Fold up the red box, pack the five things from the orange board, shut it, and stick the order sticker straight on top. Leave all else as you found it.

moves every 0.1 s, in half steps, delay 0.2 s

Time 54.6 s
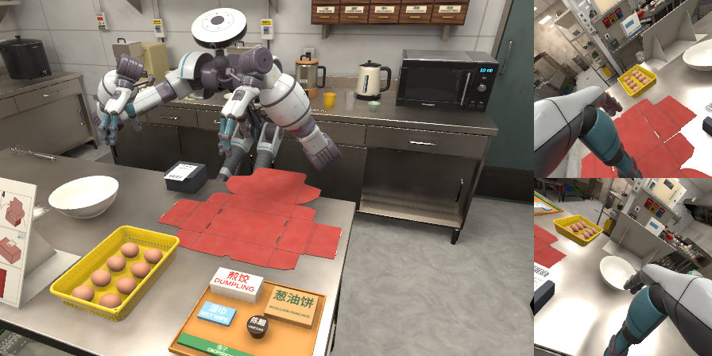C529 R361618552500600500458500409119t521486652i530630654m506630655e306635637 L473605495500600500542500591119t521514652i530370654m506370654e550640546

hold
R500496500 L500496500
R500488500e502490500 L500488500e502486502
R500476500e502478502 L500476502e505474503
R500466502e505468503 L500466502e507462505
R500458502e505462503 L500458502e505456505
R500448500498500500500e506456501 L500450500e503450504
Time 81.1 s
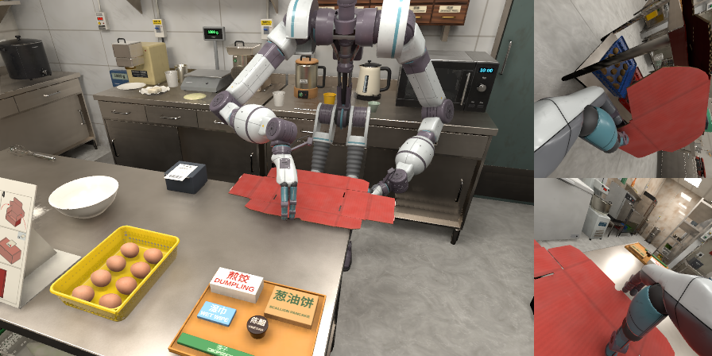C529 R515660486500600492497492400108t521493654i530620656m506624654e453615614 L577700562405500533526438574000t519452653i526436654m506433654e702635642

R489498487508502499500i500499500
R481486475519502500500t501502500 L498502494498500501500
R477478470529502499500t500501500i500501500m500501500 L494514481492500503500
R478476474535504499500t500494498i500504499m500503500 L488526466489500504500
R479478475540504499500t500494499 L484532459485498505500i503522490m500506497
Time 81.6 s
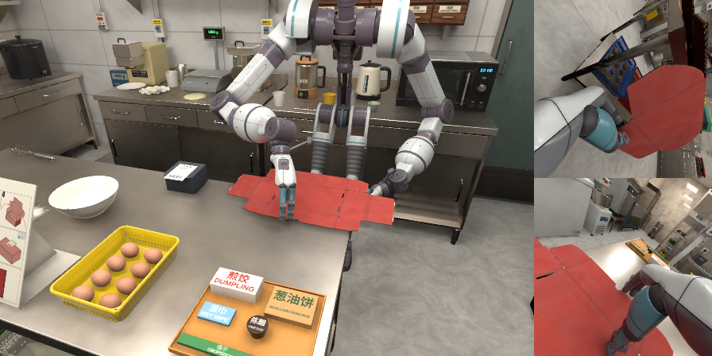C529 R513659484500600500496500400102t521498655i530620656m506621654e453613609 L577700561405499533526439575000t519452653i525435654m506433654e702635642

R479478475540504499500 L484534459480498505500
R478480474540504499500 L487538462479498505500i502521490
R480482477535504499500 L488540464479500507500i499519492
R489488485521502499500 L488542466477500508500
L490538470479500507500
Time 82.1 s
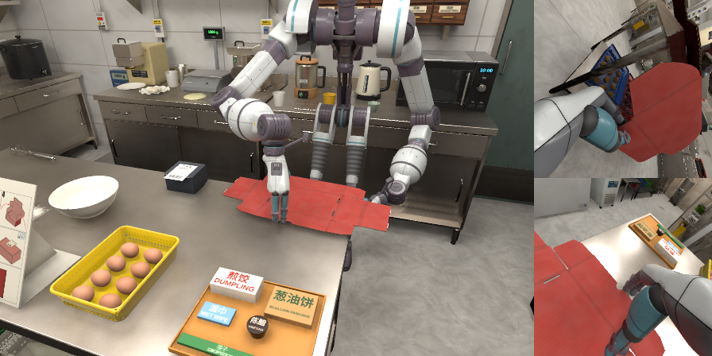C529 R508653479503594533494533406112t521492653i530624655m506624654e459604590 L574708552405500532528451583000t523451653i531435655m506433654e687644642

L494524481487500504500t510471487i496518492m500506497
L497508492
R500500500500500500500
Li499521491m501505498
hold
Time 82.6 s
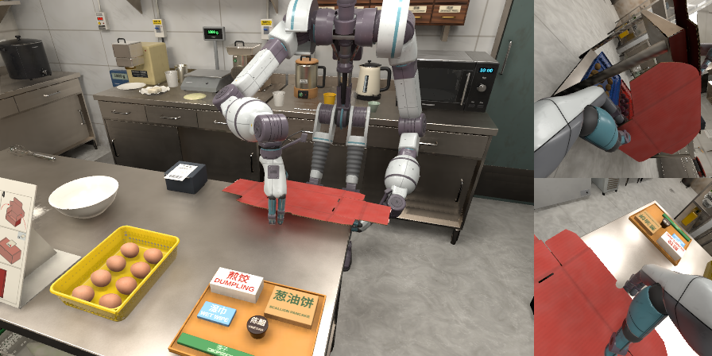C529 R506652478504591542493542410112t521492653i530624655m506624654e462601585 L571715545405499532531465588000t524451653i531434655m505433654e674650639

L497502499
L495508491494500502500t509471487i501522490
R499500503 L492516482489500504500
R492500520500504500500 L490522476487498506500
R486502539500508500500e471504533 L490520476489500506500t509471487i502523489
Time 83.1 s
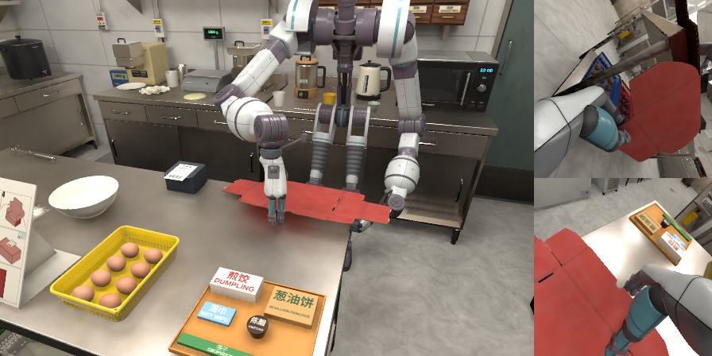C529 R506652478504591542493542410111t521492653i530624655m506624654e462601584 L571716545405499532531466589000t523451653i527433655m506433654e673651639

R484504548494510502500 L494514487492500503500
R488506546488508502500 L498504494
R497510535480504503500 Lt507471487i499520491
R501514523472502503500
R503518516468500505500 Li497518492m500506497
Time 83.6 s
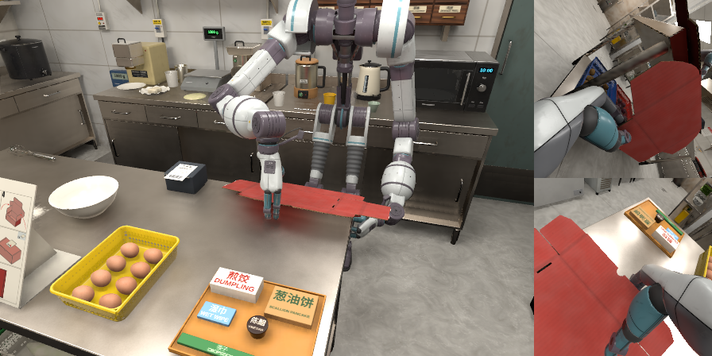C529 R503652486505593538487538408112t521492653i530624655m506624654e455603593 L569720541405499532531474591000t525451653i531434655m506433654e665654635

R503522516468500505500 L501498502502500499500t505472487i495517493
R503520514467500503500 L506484511509502497500
R505520515467500503500 L510468524519504494500t505472488i497519492e565478512
R504518513468500505500 L513458532525504492500
R506520513470498504500 L512454534525504492500
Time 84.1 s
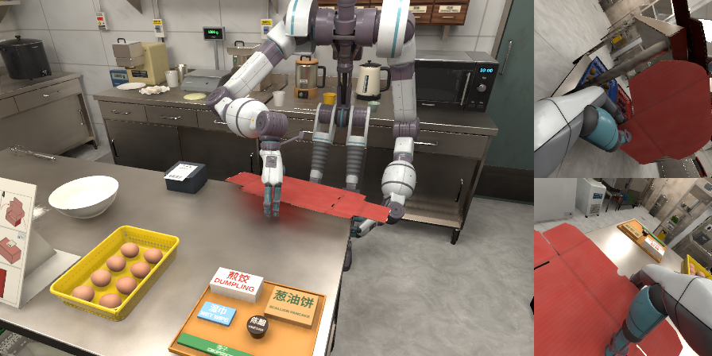C529 R504657489502599511485511402112t521491653i530624654m506624654e450609609 L570719542405499533532472591000t525450653i532433655m505431654e667653636

R503514508480498503500t501502500 L513456533524506490500t506473488i499521491
Ri501498501 L513458533524506490500
L513458532525506492500t506472488i501522490
L511462532523506492500i504525489
Rm500499500 L506474519515504495500
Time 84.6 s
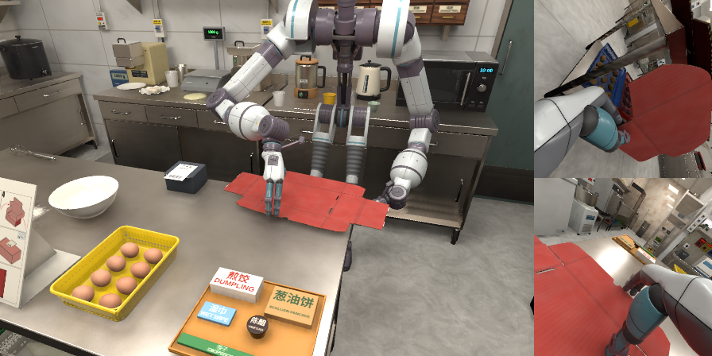C529 R504659491499600491486491401111t521493653i530624655m506625654e448614620 L573708550407501537532451581000t522450653i525433655m505432654e689644637

Rt501500500i499500499 Li500521491
L500498500
Rt501499500
Ri500501500 Lt504472488i497518492
R500506500t501499500
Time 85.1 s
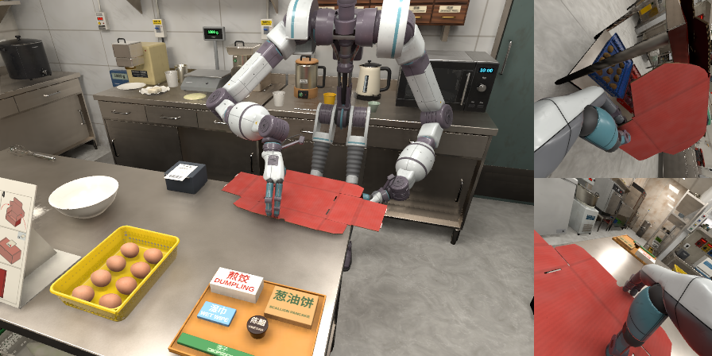C529 R504659491499600492486492401110t521493653i530623655m506624654e448614620 L575703555408500539531441574000t524451653i532434655m505432654e699639634

R500508500
R502510499t502499500 Li498520491
R513510494498496501500 L502500506500494500500
R528510488498492501500e508500485 L506500511500490500500t504473488i500522490
R537506483498488501500 L507500515500488500500i504525489
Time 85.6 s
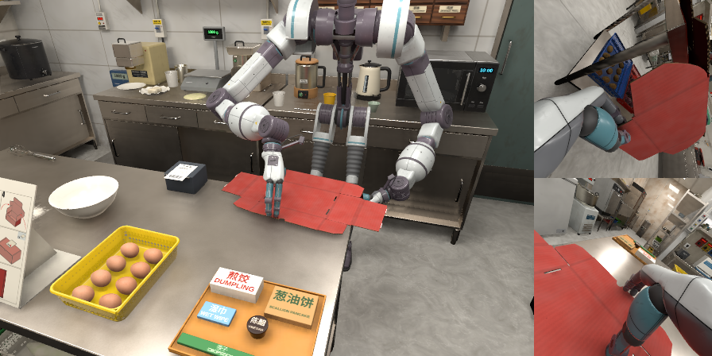C529 R504659491499600492486492401111t521492653i530624654m506624654e448614620 L575703555408500539532441574000t523450653i528434655m505432654e699639634

R538504483498488501500 L506498513500488500500i502524489
R537506483497488499500t504502501 L504500513500488500500i498520491
R535504484497490499500 L504500511501488502500
R521506489499494498500t504503501 L503500508501492502500
R511510494 Lt504473488i502524489
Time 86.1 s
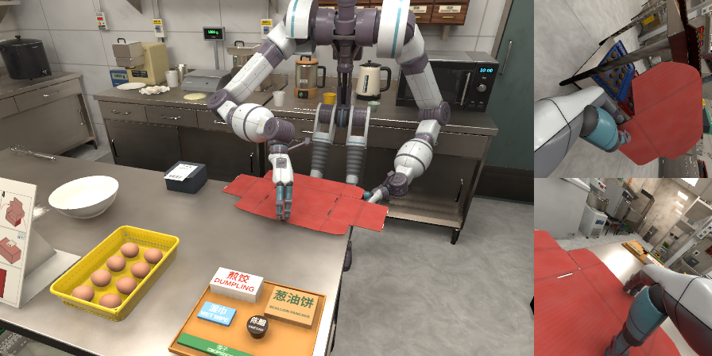C529 R512660487499600492496492400114t520490653i530624654m506624654e450614615 L577703557405501530524441577000t524450653i530433655m505432654e699637643

Rt503504501
R500508500498500501500
R500508500t503505502
hold
Rt502505502
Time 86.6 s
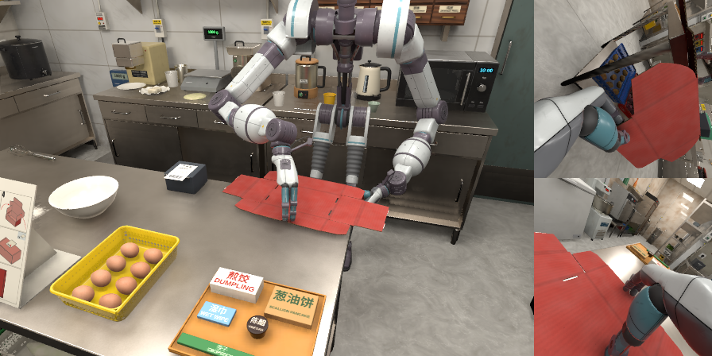C529 R515660486500600493499493400113t521490653i530624654m506624654e452614613 L577703558404500527522441578000t522450653i527433655m505433654e698637646

hold
Rt502505501
L497500499
hold
Rt503506501 Lt503474488
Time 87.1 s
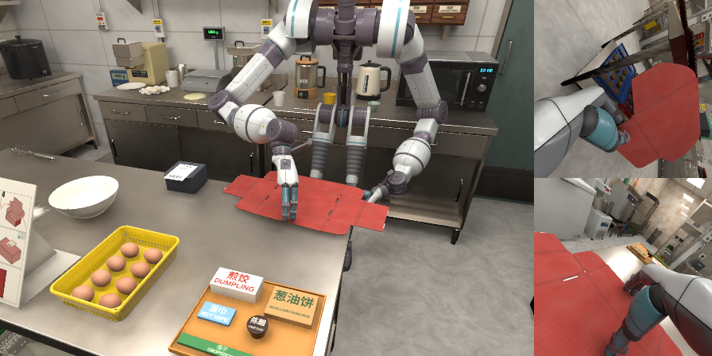C529 R515660486500600492499492400112t521491653i530624654m506624654e452614613 L577703558404500527522441578000t522450653i527433655m505433654e698637646

hold
hold
R499498498t503503501i500503500m500503500
R499486498t502502501
R499476498
R499472503498500501500t499502500i500497500m500498500
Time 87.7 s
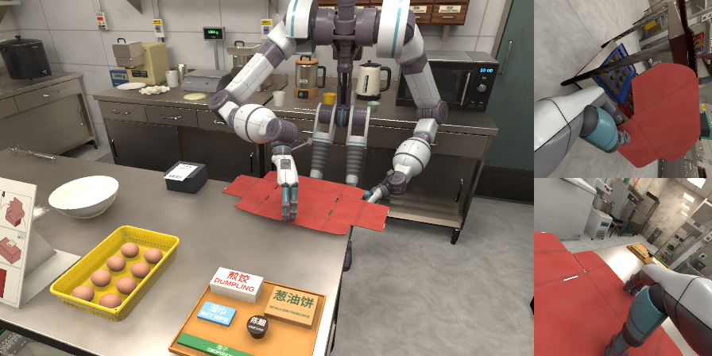C529 R515660486500600493499493400112t522491653i530624654m506624654e452614613 L577703558404500527522441578000t522450652i527433655m505433654e698637646

R503480514503492501500t498505500i500493500m500493500 L503498503500496500500
R507490527504486501500t498508499i500491500m500490500 L505500509500494500500
R510498535507482502500t498510499i500491500m500489500 L504500513500492500500
R508498537507480502500t499510499i500490500m500489500 L504500511498492501500
R508496535509480501500t500510500i500490500m500489500e477476508 L504500511498492501500
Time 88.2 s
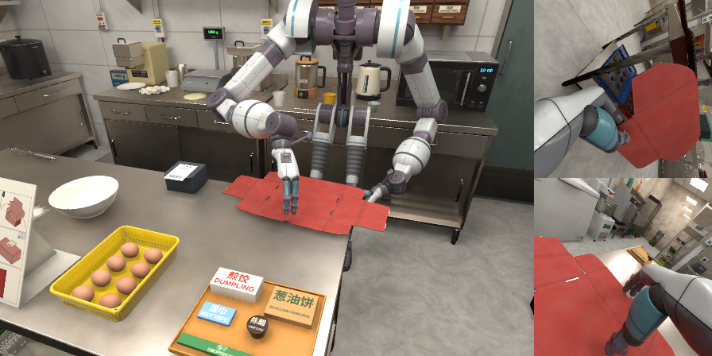C529 R516655488500600493504493400101t522498654i530620655m506620654e449611613 L577703559403500525520441578000t522450652i527433655m505433654e698637647

R508498535509482501500t500506500i500489500m500489500e477476508 L504500511501492502500e498494524
R510498535509482501500t500505500i500490500m500495500 L504500511501492502500t502474489i501524489e498494524
R510500535509482501500t500504500i500495500m500495500 L506502511500492500500e494496525
R510498535508480499500t500504500i500496500m500496500 L503500508
R508498535509480501500t500502500i500499500m500499500 Li498521490
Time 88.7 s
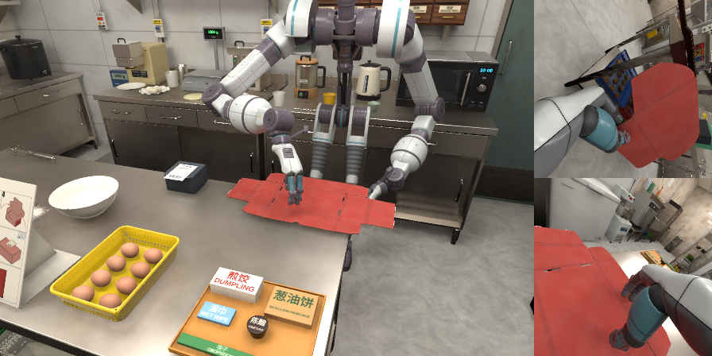C529 R518655497498600498519499402075t521510653i530606655m506605654e444607616 L578702561402500519516441579000t522450652i527433655m505433654e698635653

R508498535509482501500t500508500i500494500m500498500
R510498535509482501500t500502500i500499500 Lt499474489i497519492
R510498535509480501500t500504500i500497500m500497500 Li493515494
R508496535507480502500t500498500i500502500m500499500
R508498535507482502500 Li495517493
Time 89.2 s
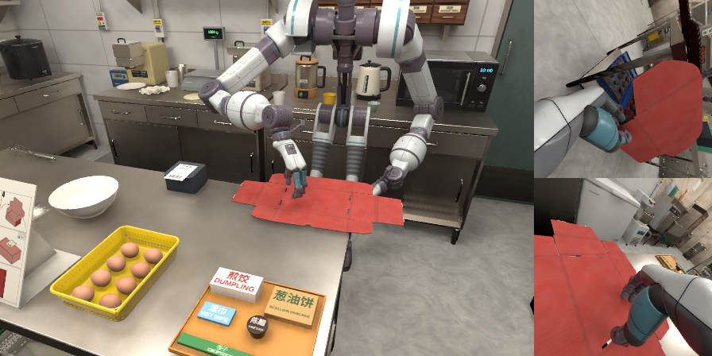C529 R520654507496600505537506407061t521518653i529598655m506601654e441603618 L578703562401500517513441580000t526451653i537435655m505433654e697635655

R509498533508484499500 Li498521490
R507498521506488500500
Li496520491
Li491512495
Lt499472488i491510496m501508496
